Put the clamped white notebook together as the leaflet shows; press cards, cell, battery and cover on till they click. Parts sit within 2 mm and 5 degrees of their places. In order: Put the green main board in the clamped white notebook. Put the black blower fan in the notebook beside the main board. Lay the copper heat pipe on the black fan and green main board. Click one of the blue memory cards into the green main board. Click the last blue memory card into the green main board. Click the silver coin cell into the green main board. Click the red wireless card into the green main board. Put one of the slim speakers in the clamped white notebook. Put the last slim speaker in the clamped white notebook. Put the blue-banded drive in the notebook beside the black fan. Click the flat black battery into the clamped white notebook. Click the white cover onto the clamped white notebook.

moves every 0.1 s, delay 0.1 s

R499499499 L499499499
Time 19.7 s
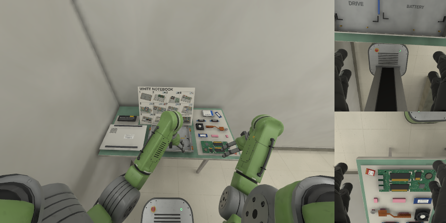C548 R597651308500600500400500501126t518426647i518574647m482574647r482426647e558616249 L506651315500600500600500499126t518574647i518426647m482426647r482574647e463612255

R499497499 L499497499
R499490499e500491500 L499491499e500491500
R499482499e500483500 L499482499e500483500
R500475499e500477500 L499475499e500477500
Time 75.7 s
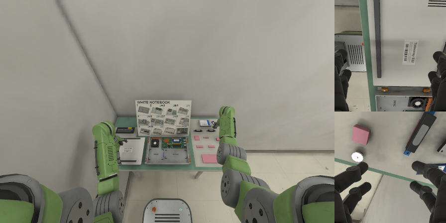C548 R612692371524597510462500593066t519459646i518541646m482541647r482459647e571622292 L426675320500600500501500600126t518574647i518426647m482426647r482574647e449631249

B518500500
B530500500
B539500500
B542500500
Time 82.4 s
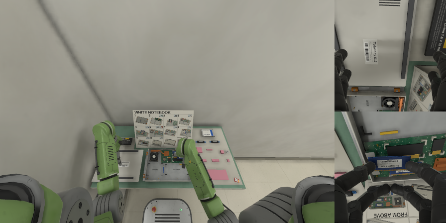C548 R524687320503597526400501506045t519471646i518531647m482510641r482491641e552640235 L426675321500600500501500600126t518574647i518426647m482426647r482574647e449631249

R485507495
R494507498500498501500t500513497i500481495m500501500r500499500
R499505499t500518495i500474492m500492497r500508497
Rt500522493i500469489m500487494r500513494
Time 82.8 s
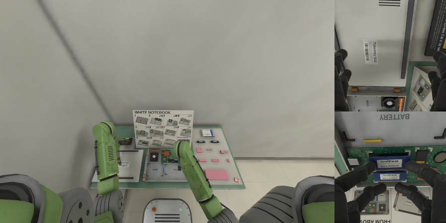C548 R519690320501597526400500501045t519470647i518531647m482513642r482488642e552640235 L426675321500600500501500600126t518574647i518426647m482426647r482574647e449631249

Rr500511496
R500500499t500519494i500472491m500498499r500502499
Rt500516495i500476493m500503502r500496502
Rt500513496i500480494m500507503r500493503
Rt500512497i500482495m500508503r500492503
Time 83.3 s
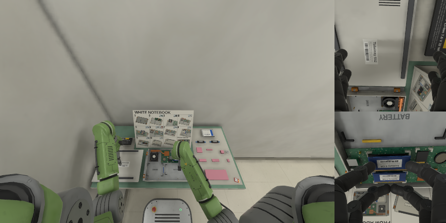C548 R519690320501597526400500501045t519470646i518531647m482508640r482492640e552640235 L426675321500600500501500600126t518574647i518426647m482426647r482574647e449631249

Ri500483495
R501500499t500513496i500480494m500501500r500499500
Rt500518495i500473492m500492497r500508497
Rt500521493i500469489m500488495r500512495
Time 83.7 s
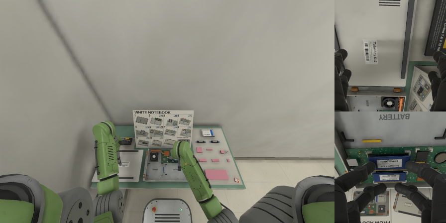C548 R520690320501597526400500501045t519470646i518531647m482514642r482486642e552640235 L426675321500600500501500600126t518574647i518426647m482426647r482574647e449631249

Rt500522492i500468488m500489495r500511495
Rt500520494i500471490m500497499r500503499
Rt500517495i500475492m500503501r500497501
R501501499t500513496i500480494m500507503r500493503
R502502499t500512497i500482495m500508503r500492503
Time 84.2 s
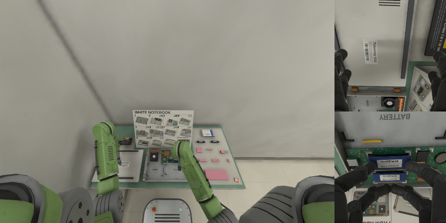C548 R520690320500597526400500501045t519471646i518531647m482508640r482492640e552640235 L426675321500600500501500600126t518574647i518426647m482426647r482574647e449631249

R501504499500500501500
R501504499t500514496i500479494m500499500r500501500
R501504499t500519494i500472491m500491496r500509496
R500503499t500521493i500469489m500488495r500512495
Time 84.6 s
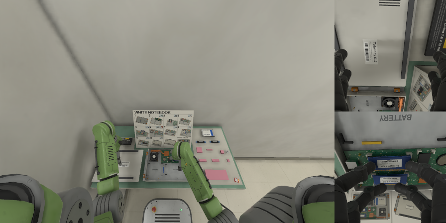C548 R520692320500597526400499501045t519471646i518531647m482513642r482487642e553641234 L426675321500600500501500600126t518574647i518426647m482426647r482574647e449631249

R500502499m500492496r500508496
Rt500519494i500473491m500499500r500501500
Rt500516496i500476493m500504502r500496502
Rt500514496i500479494m500506503r500494503
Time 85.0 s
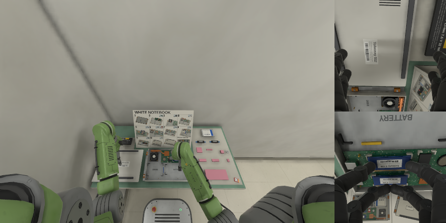C547 R520692320500597526400499501045t519471646i518531647m482508640r482493640e553641234 L426675321500600500501500600126t518574647i518426647m482426647r482574647e449631249

Rt500512497i500481495m500507503r500493503
R501503499t500511497i500483496m500506502r500494502
R501506499t500512497i500482495m500503500r500497500
R501508499t500514496i500479494m500498499r500502499
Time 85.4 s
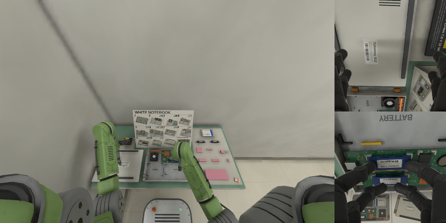C547 R520693320500597526400499501045t519470646i518531647m482514643r482486643e553641234 L426675321500600500501500600126t518574647i518426647m482426647r482574647e449631250

R501508499t500519494i500472491m500490496r500510496
R501510499t500524492i500466487m500485493r500515493
R501512499t500526491i500464486m500486493r500514493
R501513499t500525492i500466487m500493497r500507497
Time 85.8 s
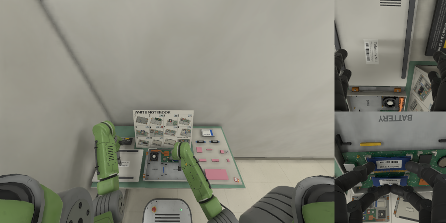C547 R520693321500596526400499501045t519470646i518531646m482506639r482494639e552641236 L426675321500600501501499600126t518574647i518426647m482426647r482574647e449631250

Rt500523493i500468489m500496499r500504499
R502511499t500522493i500470490m500498499r500502499
R502508499t500521494i500471491m500498500r500502500
R502505499t500520494i500472491m500499500r500501500
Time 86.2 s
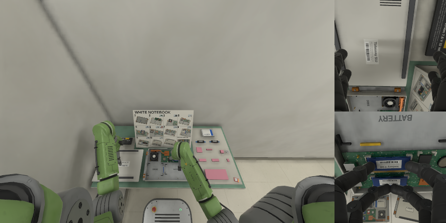C547 R520693320500597526400499501045t519470646i518531646m482507640r482494640e552641235 L426675321500600501501499600126t518574647i518426647m482426647r482574647e449631250

R501501499i500473492m500499500r500501500
R501500499t500518495i500475492m500501500r500499500
R501499499t500517496i500476493m500502501r500498501
Rt500516496i500478494m500503501r500497501
